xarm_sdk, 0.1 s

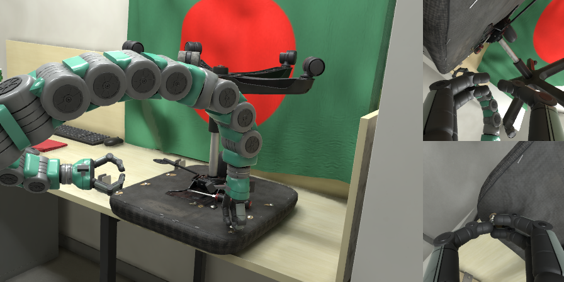R 655 -590 77, 0 0 -100, 79 62 0, 0, tips 0 -9 127, 12 8 128, -12 2 127. L 681 -235 152, 58 -82 1, 58 42 70, 11, tips 0 15 130, 12 -13 131, -12 -14 131. Camera -406 -931 591, 90 36 -25, 39 -92 7
right.set_servo_cartesian([655.2, -590.0, 76.6, -180.0, 0.1, 128.1])
right.set_gripper_position(0)
right.move_thumb(0.0, -9.3, 127.0)
right.move_index(11.5, 7.9, 128.5)
right.move_middle(-11.5, 2.1, 127.1)
left.set_servo_cartesian([680.6, -235.2, 152.4, 89.5, 45.7, 34.9])
left.set_gripper_position(74)
left.move_thumb(0.0, 14.7, 129.7)
left.move_index(11.5, -13.3, 130.5)
left.move_middle(-11.5, -13.5, 131.0)

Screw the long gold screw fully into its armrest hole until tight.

right.set_servo_cartesian([653.1, -592.1, 73.7, -180.0, 0.1, 96.9])
right.move_thumb(0.0, -8.6, 127.7)
right.move_index(11.5, 5.6, 129.4)
right.move_middle(-11.5, 5.0, 129.6)
left.set_servo_cartesian([680.6, -235.4, 152.2, 89.5, 45.7, 34.9])
left.set_gripper_position(73)
left.move_thumb(0.0, 14.8, 129.7)
left.move_index(11.5, -13.6, 130.7)
left.move_middle(-11.5, -13.6, 130.9)
